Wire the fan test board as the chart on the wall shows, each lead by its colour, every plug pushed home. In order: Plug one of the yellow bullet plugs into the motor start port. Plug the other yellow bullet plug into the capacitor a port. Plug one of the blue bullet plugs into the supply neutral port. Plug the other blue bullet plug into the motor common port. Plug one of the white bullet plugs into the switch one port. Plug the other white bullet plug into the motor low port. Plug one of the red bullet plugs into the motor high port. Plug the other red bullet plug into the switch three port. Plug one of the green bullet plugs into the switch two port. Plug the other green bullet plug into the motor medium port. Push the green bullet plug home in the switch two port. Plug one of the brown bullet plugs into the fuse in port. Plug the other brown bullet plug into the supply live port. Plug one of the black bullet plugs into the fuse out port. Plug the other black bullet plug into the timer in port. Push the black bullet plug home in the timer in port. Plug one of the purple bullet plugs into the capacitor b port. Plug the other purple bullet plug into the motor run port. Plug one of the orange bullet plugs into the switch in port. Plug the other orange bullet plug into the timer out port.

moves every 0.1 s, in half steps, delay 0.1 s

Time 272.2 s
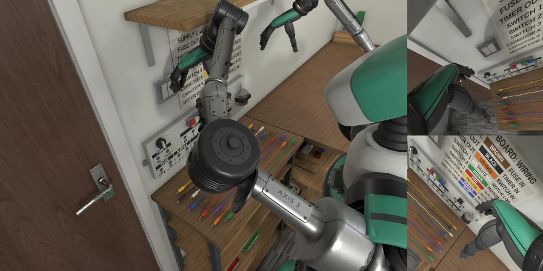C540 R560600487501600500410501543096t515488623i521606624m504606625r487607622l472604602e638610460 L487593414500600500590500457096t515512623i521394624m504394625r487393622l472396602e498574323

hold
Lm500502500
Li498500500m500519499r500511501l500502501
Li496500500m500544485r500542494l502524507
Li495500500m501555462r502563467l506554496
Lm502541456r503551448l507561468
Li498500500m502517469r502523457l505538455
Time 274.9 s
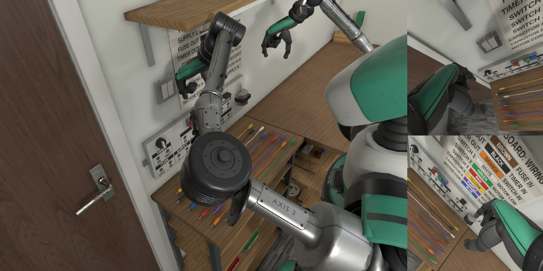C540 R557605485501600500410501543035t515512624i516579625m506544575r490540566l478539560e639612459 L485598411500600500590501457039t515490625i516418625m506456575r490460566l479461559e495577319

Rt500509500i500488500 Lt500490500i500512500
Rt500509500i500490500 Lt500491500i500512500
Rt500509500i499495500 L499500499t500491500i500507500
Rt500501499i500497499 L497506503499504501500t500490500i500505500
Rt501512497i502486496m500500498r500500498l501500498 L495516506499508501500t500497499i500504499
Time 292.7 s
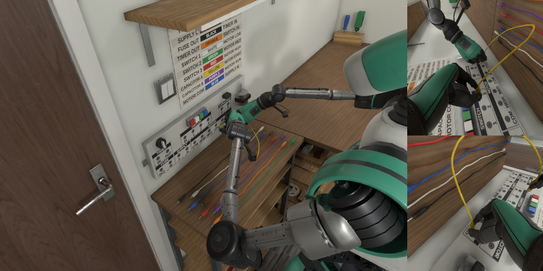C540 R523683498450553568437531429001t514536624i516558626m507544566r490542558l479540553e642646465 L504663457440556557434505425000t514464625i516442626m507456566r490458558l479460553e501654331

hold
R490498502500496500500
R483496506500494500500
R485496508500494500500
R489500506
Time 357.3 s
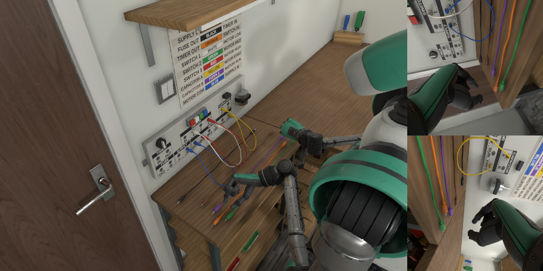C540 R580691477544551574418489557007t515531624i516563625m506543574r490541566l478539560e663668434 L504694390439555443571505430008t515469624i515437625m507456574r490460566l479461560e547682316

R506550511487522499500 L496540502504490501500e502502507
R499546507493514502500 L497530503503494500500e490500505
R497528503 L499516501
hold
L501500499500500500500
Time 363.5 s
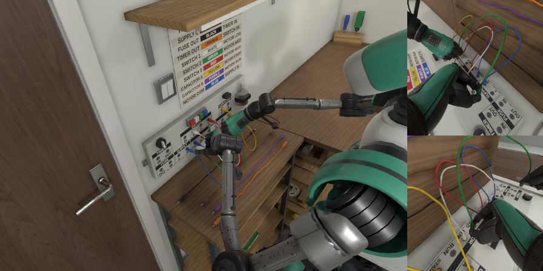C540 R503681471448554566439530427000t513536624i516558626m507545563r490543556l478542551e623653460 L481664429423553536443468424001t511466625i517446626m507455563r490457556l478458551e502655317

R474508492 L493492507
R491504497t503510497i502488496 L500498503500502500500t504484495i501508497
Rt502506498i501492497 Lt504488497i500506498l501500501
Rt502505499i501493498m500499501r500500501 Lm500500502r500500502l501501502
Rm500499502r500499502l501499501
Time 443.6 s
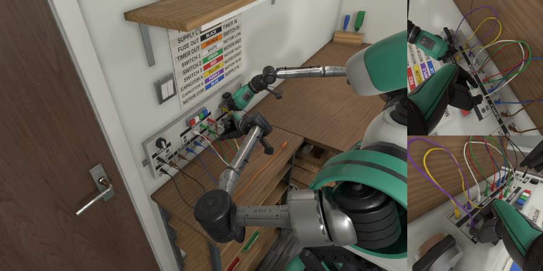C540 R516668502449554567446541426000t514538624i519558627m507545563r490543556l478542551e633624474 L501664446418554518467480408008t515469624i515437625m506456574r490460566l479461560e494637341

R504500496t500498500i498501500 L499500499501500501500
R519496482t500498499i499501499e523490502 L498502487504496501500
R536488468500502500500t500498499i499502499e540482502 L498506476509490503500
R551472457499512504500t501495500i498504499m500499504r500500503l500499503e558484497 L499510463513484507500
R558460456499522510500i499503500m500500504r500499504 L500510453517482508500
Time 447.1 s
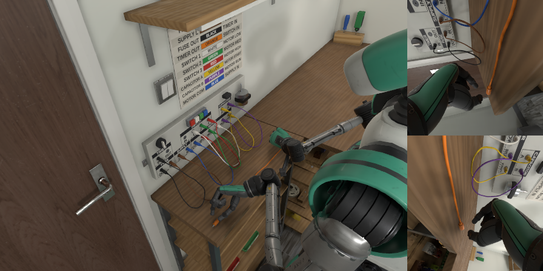C540 R569701473550556567423493563008t515531624i515563626m506544574r490541566l479540559e643659455 L492701385443556440576509436008t515469624i515437625m506456574r490460566l479461560e527675314

R500502500 L500502500
R501514501501498501500 L500514500500498500500e516508501
R501526501500496503500 L501524501e528514502
R501530501499494501500 L501528501e523510502
R503526500 L501526501
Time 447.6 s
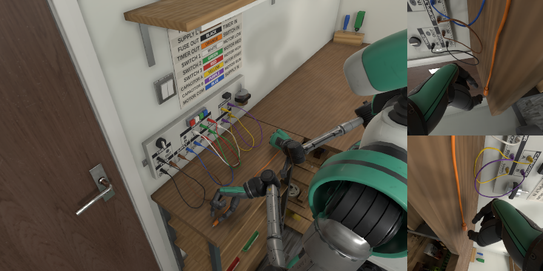C540 R569704474548556567422493562008t515531624i515563626m506544574r490541566l479540559e644659455 L492704385443556439577509437008t515469624i515437625m506456574r490460566l479461560e530677314

R503522500 L500522500
R500518500 L500516500500498500500
L500510500
Rt504500501 L500506500500500500500
Lt504501501
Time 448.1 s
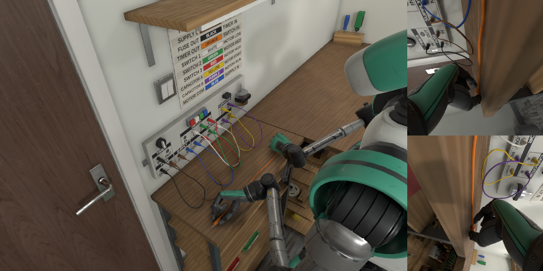C540 R570708474547556568421492561007t512531624i515563626m506544574r490541566l479540559e644660454 L492708386444556439577509437007t512468624i515437625m506456574r490460566l479461560e532678315

Rt505500501 Lt505501501
Rt506499500i500499499 Lt506502501
Lt507502501
Rt505505501i501494500 Lt505496500i501504500
Rt504504500i501496500 Lt504495500
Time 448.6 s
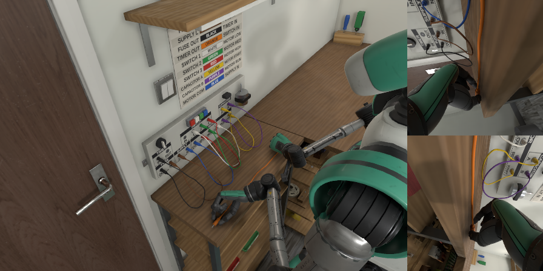C540 R570708474547556568421492561008t512531624i515563625m506544574r490541566l479540559e644660454 L492708386444556439577509437007t512468624i515437625m506456574r490460566l479461560e532678315

Rt504505500i501494500 Li500505500
R501508501t503508499i501492499 Lt503495500i500506500
Rt503506500 Lt503495500i501506500
Rt503505500i501491499 Lt503495500i501508499
Rt503503499i501492498 Lt503496499i501506498
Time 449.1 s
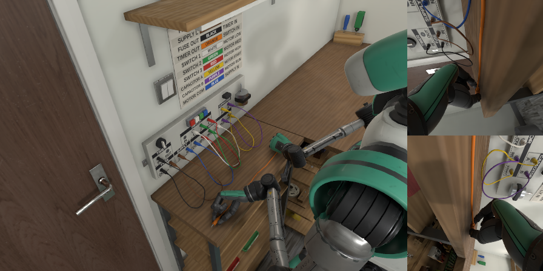C540 R569708474547556569421492561001t512536625i515561627m506544574r490541566l479540559e644660454 L492708386443556439577510437002t512465625i515440627m506456574r490460566l479461560e532678315

Rt503507497i502488496m500500498r500500498l500500499 Lt504492497i502511496m500500497r500500498l500500498
Rt504512496i503484494m500500497r500500497l501500497 Lt504487495i503515494r500500497l501500497
R503508500499500499500m500500497 Lm500500497
Ri503483494m500500497r500500497 Lm500500497r500500497l501499497
Rm500500497r500500497l500500498 Lm500500497r500500497
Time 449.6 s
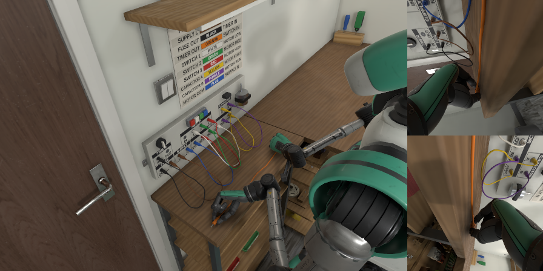C540 R569708474547556569421491561000t513538624i515560627m506544572r490541563l479540557e644660454 L492708386443555439577510437000t513463624i516441626m506456571r490460563l479461557e532678314

R503506500m500500497l500500498 L501504499
R503502500m500500497r500500497l500500498 L501500499m500500497r500500497l500500498
R504492498m500500497l500501498 L501490499
R503474494499498499500t503511496m500500497r500500497l500501498 L504474498e511504497
R494458492500492497500t501509497i501489496m500500497l500501498 L503460500497506500500t501492498i501511497m500500497r500499498l500499498e515504492
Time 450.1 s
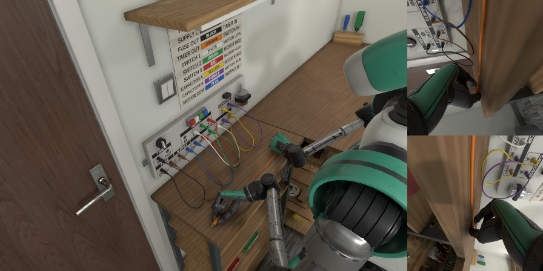C540 R570707474547556569421492560000t514537624i516558626m506544567r490541559l479540554e645659454 L492707386443556439577509437000t514463624i517442626m506456567r490460559l479460553e533678314

R480452484500482494500t500506498i501493498m500500497r500501498 L499454501494518500500t501495499i500507498
R467454480500472492500m500500499 L490456505492528500500l500499499
R460458479501466490500t501508498m500500501r499501500l500500501 L486464506490532499500m500500501r500498500l500500501
R460464479502464489500r499501501 L486468506490534499500t501492498
R460466479501462490500 L486468506490534499500r500499501
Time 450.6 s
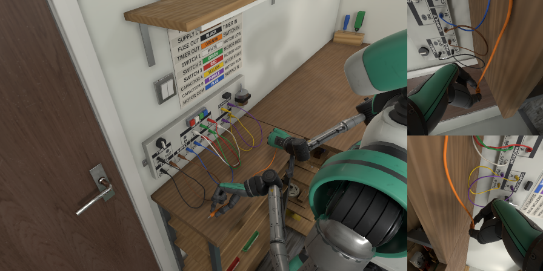C540 R563696470536553577410497544001t513536624i516558626m506544565r490541557l478541552e645656457 L490697387434553447565505424001t513465625i516442626m507456565r490459558l478459552e530676309

R461464480500462489500i501491497 L486468506490534499500t501491498i501507498
R461464480500464489500t501510497i501490497 L485468505490534499500t501490497i501509497m500500499
R457466479501464490500t502511497i502489497m500500499r500501499l500500499 L485470505490534499500t502489497i502511497r500499499l501500499
R453466477501464490500t501512496i502488496m500500498r500501498 L483470506490534499500t502488496i502512496m500499498r500499498
R447464475501464490500t501513495i502487495m500501498l500501498e479480516 L480468506490534499500t502487496i502513496l500499498
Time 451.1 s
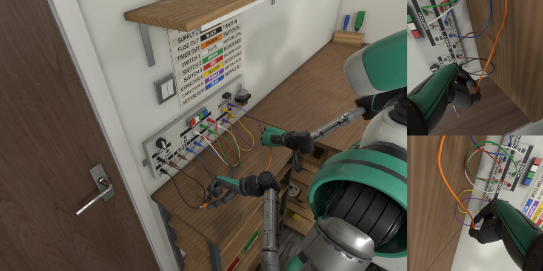C540 R550686464510549586401507507000t513536625i516558626m506544565r490542558l478541553e643651461 L485688389419549468535495406000t513464625i516442626m507456565r490458558l479459553e520668298

R438464472500464489500t502514495i502486495e471484516 L479468508490534499500i502514495m500499498
R431466468498464490500t502513496r500500499e461488513 L478470509491534497500m500500499r499500499
R422468463498464490500m500500499e451492509 L475472509491534497500
R417466460501464490500e441490507 L471470511490536499500
R411466457501464490500 L466470512490536499500
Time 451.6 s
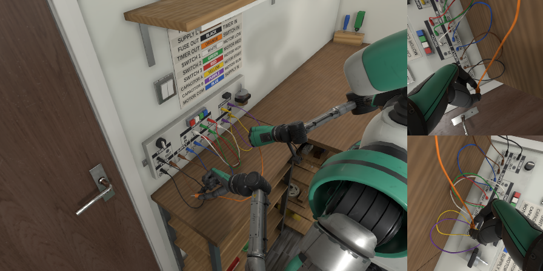C540 R533677456488549586404516478000t513536624i516557626m506545563r490543556l478542551e634648464 L479680392413548488507487401000t513464625i516442626m507455563r490457556l478458551e512658291

R408468458500464492500 L465470514490534499500
R407468456500464492500 L464472515490534499500
R408468458498464490500 L462472517490534499500
R407468459498464490500 L461472515491534497500
R407468459500464492500 L458472515490534496500
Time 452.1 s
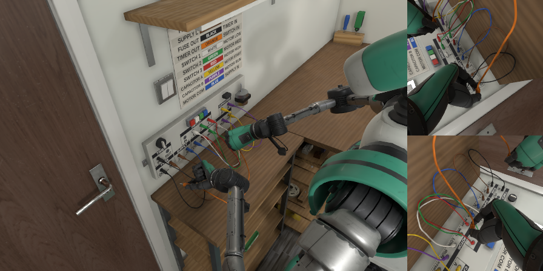C540 R505668443463551578420526445000t513536624i516557626m507545563r490543556l478542551e610643463 L469671398414549513472476407000t513464625i516442626m507455563r489457556l478458551e502641285

R405470460500466492500 L458470515489534498500
R407482476500470492500 L459470517490534499500
R414508510500480494500 L461472515491532497500
R428524536499490499500 L465474514493530499500
R447522541 L475480512494524500500
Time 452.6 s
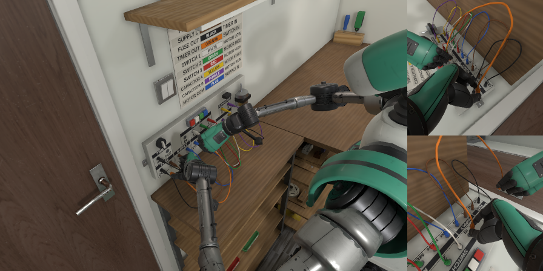C540 R482664437449553568438532428000t513536624i516557626m507545563r490543556l478542551e595638458 L459665402421552532448470420000t513464625i516442626m507455563r489457556l478458551e498633286

R467512532 L486488509496516499500
R486504517 L494494503t501491497i502510497
Rt502512496i502489496 Lt500494498i501506498
Rt501508498i501493498 Lm500501501r500500501l501501501
R501500501t501507498i501494498m500500501r500500501l501500501 Lm500501502r500500502l501501502
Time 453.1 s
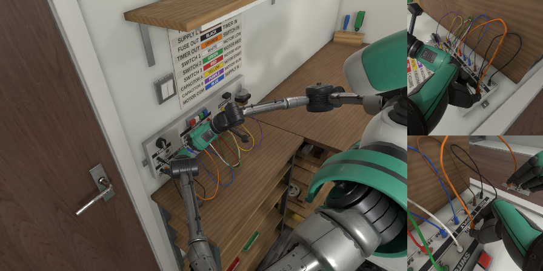C540 R474667443448554566439531427000t513536624i516557626m507545563r490543556l478542551e591637456 L456662404426554540438468429001t513464624i516442626m507455563r489457556l478458551e496632288

Rt501508498m500499502l501499502 Lt501493498m500501502r500501502
Rm500499503r500499502
hold
hold
R497498506
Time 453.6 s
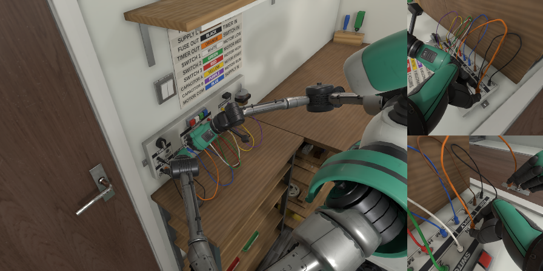C540 R474668443448554566439531427000t513536624i516559626m507544566r490542558l478541553e592637456 L456662404426554540438468429000t512464624i516442626m507456565r490458558l478459553e496632288

R493498510
R492498512
R493500507
hold
hold
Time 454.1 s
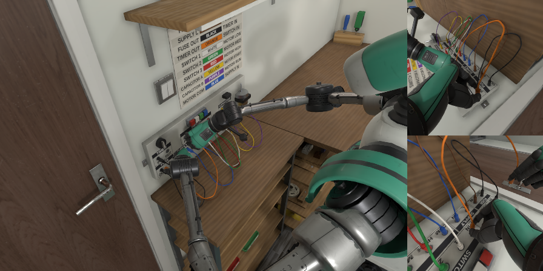C540 R472668445448554566439531427000t513536624i516559626m507544566r490542558l478541553e591636455 L456662404426554540438468429000t512464624i516442626m507456565r490458558l478459553e496632288

R500498500
hold
hold
hold
hold
R496500504504498496500t502511496i502488496m500500501r500500501l500500501
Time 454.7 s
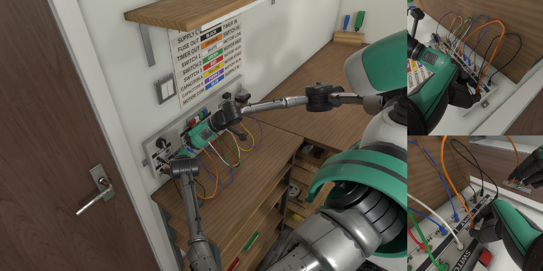C540 R472667445448554566439531427000t513536624i516559626m507544566r490542558l478541553e591636455 L456662404426554540438468429000t512464624i516442626m507456565r490458558l478459553e496632288

R492498512507494493500t502517494i503483494m500500499r500501500l501500500
R488498516510492490500t502520492i503480492r500501499l500500499
R486500520510492490500t502523491i504476490m500501498r500501498l500501498e481474496
R485500522505496491500t503526489i505473488m500501498r500501498
R484498523503498497500t503529487i506470486
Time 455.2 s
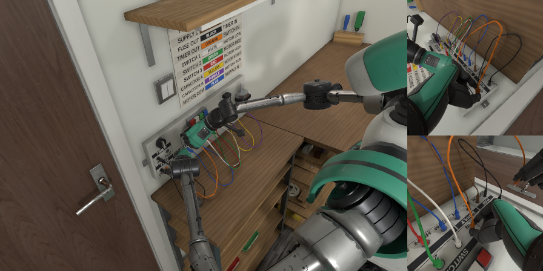C540 R470667447448553567446540426000t514537624i516558626m507545565r490543557l478541552e588632454 L456662404426553540438468428000t512464624i516442626m507456565r490458558l478459553e496632288

Rt503532484i506467483r500500499
Rt505534482i507463479m500500499
Rt505533483
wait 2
R495500509t502521492i503476490
R497500503t500504499i500496499
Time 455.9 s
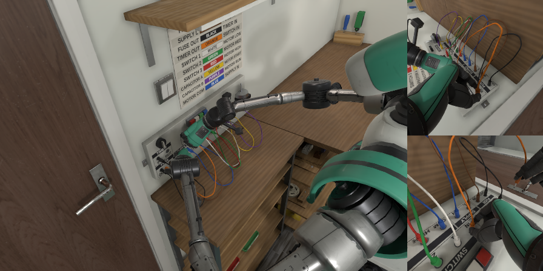C540 R469667448448554566447540426000t515539624i517558626m507545563r490543556l478542551e586631454 L456662404426553540438468428000t512464624i516442626m507456565r490458558l478459553e496632288

R500500503t500499500i499501500
R504500498501500499500i499502500
R518496487t500498499i500501499
R532490472500502500500t500498499i500501499 L501498501
R546478463499508501500t500495500i499503499m500499503r500499502l500499502 L513496510
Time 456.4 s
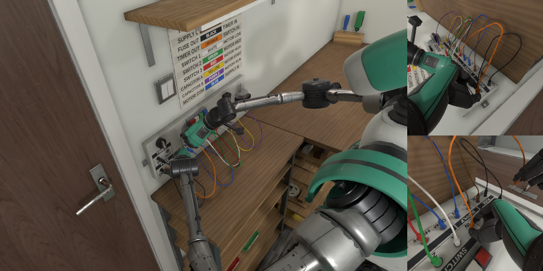C540 R472667446448553567447541426002t515536623i517562626m507545563r490543556l478542551e589632456 L455662404426554540438468429000t512464624i516442626m507456565r490458558l478459553e496632289

R557466466499514504500i499502500m500498507r500497504l501498503 L523496519
R567464481497522506500i499501500m500499507r500498506l501498506 L532498530
R575474502497528509500t500498501m500500503r500499504 L541498538
R579494527497530509500m500500502l500500503 L545498545
R578512546497530506500m500500502r500500502l500500502 L540500551
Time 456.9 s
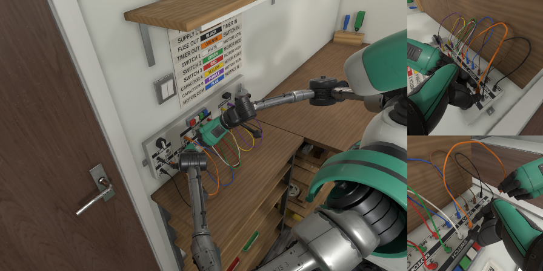C540 R489659442457552574432536436008t515531624i516564626m507544569r490540562l479539557e600634462 L463661411426554540438468429000t512464624i516442626m507456565r490458558l478459553e495637296

R574520553497528506500r500500502l500500502 L516512553
R568522550499526507500m500500502r500500502 L489524550
R552518541500520506500m499500502r500500502 L472524542
R535512527500514503500m499500502 L467518532t501491498i501508498m500500501
R519504512m500500502e516496507 L470508524t502490497i502509497m500499500
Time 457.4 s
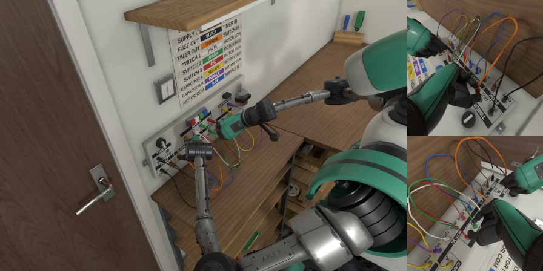C540 R506664454471551581419531451008t515531625i516564626m507543572r490540565l478539559e612638466 L464665424426554540438467429000t512464624i516442626m507456565r490458558l478459553e494642307

L478504518t501492498i501508498m500499499r500499499l500500499
L489500509t501493498i501507498
Lm500500501r501500500l501500500
R501500501 Lr500501501l501500501
hold
